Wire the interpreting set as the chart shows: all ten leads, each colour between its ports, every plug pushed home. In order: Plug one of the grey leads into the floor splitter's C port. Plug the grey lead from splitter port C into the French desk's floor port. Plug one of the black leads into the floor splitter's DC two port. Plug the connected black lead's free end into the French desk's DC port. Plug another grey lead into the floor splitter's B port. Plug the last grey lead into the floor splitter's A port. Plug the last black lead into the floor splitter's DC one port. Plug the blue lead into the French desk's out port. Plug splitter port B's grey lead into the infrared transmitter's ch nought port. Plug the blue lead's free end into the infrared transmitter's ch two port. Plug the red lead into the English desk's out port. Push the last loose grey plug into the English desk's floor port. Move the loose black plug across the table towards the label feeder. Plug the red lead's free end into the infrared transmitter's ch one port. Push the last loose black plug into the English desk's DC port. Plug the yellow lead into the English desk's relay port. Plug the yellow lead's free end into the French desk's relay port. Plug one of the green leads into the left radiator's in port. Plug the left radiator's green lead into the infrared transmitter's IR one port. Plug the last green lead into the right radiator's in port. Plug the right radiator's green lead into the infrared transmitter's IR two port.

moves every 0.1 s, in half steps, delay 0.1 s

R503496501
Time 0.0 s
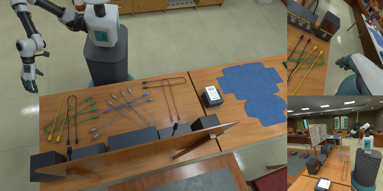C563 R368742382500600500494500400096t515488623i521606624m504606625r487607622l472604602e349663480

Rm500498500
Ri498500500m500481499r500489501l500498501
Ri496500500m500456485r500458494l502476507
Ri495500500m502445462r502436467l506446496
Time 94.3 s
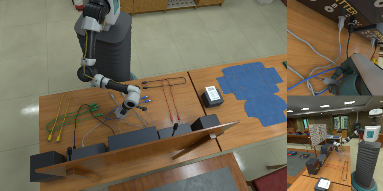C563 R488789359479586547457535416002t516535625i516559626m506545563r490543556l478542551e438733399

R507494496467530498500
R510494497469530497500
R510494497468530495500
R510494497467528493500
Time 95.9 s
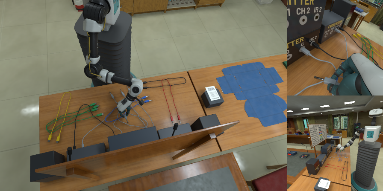C563 R495788352511594467409495458002t516535625i516559626m506545563r490543556l478542551e443748417

R510500497466524484500
R510504490468524483500
R515512473471522484500
R519518455475518488500
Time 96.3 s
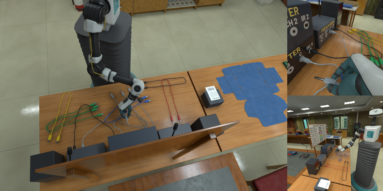C563 R498789347513582444403499475002t517535625i516559626m506545563r490543556l478542551e447751421

R521524443485510493500
R518524438t502513495i502488496
R513520445t502516494i502485495
R509514458t502518493i502483494
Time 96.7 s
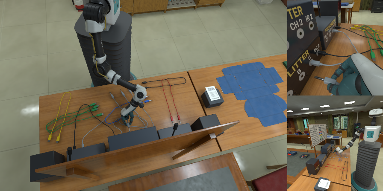C563 R501794337513579440402500478002t517535624i516559626m506545562r490543556l478542551e456750419

R505506479t502519493i503480493
Rt502519493i504479492
Rt500512496i502486495r500501500
Rt500510497i502488496
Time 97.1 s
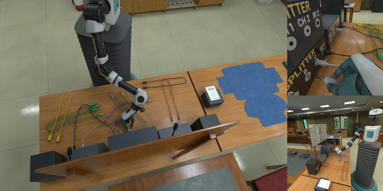C563 R501795334513579440402500478001t518536624i517559626m506545562r490543556l478542551e458749418

hold
hold
Rt499511496
R502498499
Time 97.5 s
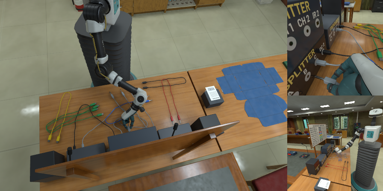C563 R501795334514579440402500478002t518535624i516559626m506545562r490543556l478542551e458749418

hold
hold
hold
R502494492500496500500
R505494484498492501500
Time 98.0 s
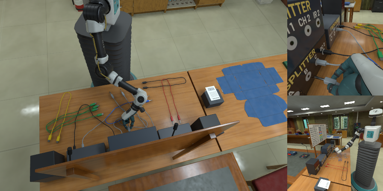C563 R502795334514579440402500478002t517535624i516559626m506545562r490543556l478542551e458749417

R506494478
R505496484499496498500
R504494486
R501496490
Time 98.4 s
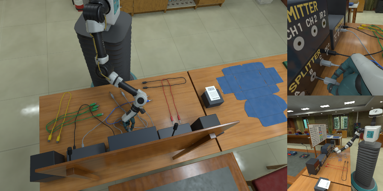C563 R503795330516579441403500474002t517535624i516559626m506545562r490543556l478542551e459748416

R502496495
hold
hold
hold
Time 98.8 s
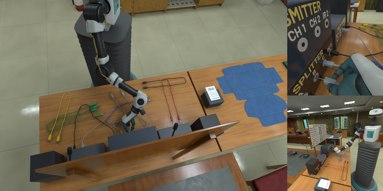C563 R503795329516579441403500474002t517535624i516559626m506545562r490543556l478542551e460747415

R503496496t500516495i503483494m500500501
R505494488t500518494i503481493
R509494484i503481492
R509494484
R511494483t501521492i504476490
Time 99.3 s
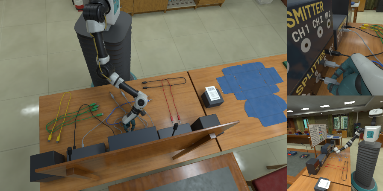C563 R504795327516579441403500474001t516536624i516559626m506545563r490543556l478542551e463746415

R512492480t502525490i505473488
R513492477t503528487i506469485m500500499
R513492477t505531485i505465482
R513494474t507534483i507462479
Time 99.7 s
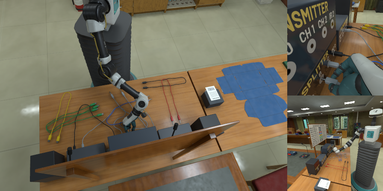C563 R505795324515579441403500475000t513537624i516559626m506545563r490543556l478542551e466745413

R513494474t509535481i508461477
Ri509461477
R509494488t509534482i508461478
hold
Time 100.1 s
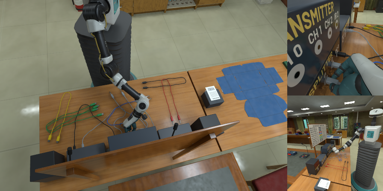C563 R506795321515579441403500475000t513538623i515560626m506545562r490543556l478542551e468743412

hold
R505494497
R502496504
R499496507
R499496510t509534482
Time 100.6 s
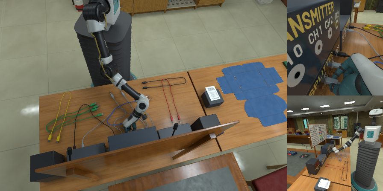C563 R505795322516579441403500474000t514538624i516560626m506545562r490543556l478542551e467744413

hold
Rt508532484i508463480
Rt508533483i508462479
Rt507534481i508461477
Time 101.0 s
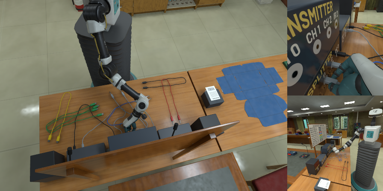C563 R505795322516579440403500474000t515537624i516560626m506545562r490543556l478542551e466744413

hold
R499496507t504519493i504478492
Rt500499500i499500500
Rt500498500i499502500
Rt499496500i498503499
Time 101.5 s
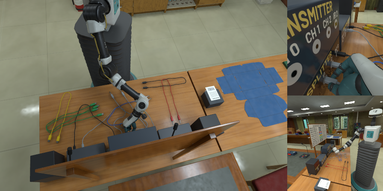C563 R505795322516579440403500474002t516536624i516561627m506545562r490543556l478542551e466745413

Rt499490500i499508499m500500502r500499502l500499501
Ri499507498m500497504r500500504l501497503
Ri500504499m500500506r500499504l501498505
Rt500498500m500498508r500497504
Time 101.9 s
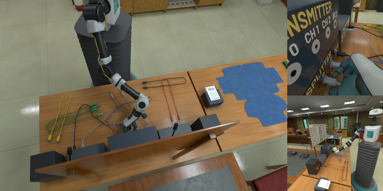C563 R505795323516579441403500474014t515527624i515569625m507543566r490543559l479539554e466745413

Ri500499500m500500506r500497504l500500502
Rm500500502r500499504l500501503
Ri500498500m500500502r500500504l500500503
Rm500500502r500500502
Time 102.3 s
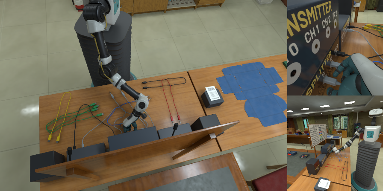C563 R505795323516579441403500474014t515526624i515568625m507543571r490540564l479540558e466745413

Rr500500502
R499494503m500501502l500500501
R497478511
R494460526
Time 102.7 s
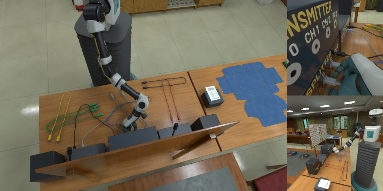C563 R505794323516579441403500474014t515526624i515567625m507543574r490540566l478539559e465745413

R487446551
R481442574501498502500
R476444593505496504500
R476450598510492506500
